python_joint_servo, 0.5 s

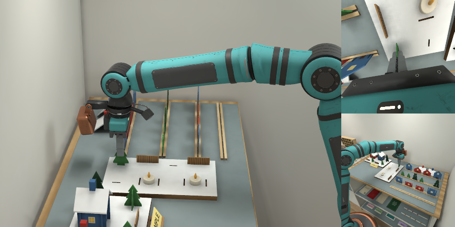R joints 26 15 89 0 76 -11, 727 -328 69, 0 0 -100, 26 97 0, 2. Base. Camera 916 1109 893, -21 -88 -44, -98 22 2
arm.servo_j([0.458, 0.259, 1.552, 0.002, 1.329, -0.197])
arm.gripper.move(0.002)
base.move(0.000, 0.000, 0.000)

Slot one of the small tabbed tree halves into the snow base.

arm.servo_j([0.458, 0.262, 1.564, 0.002, 1.313, -0.197])
arm.gripper.move(0.000)
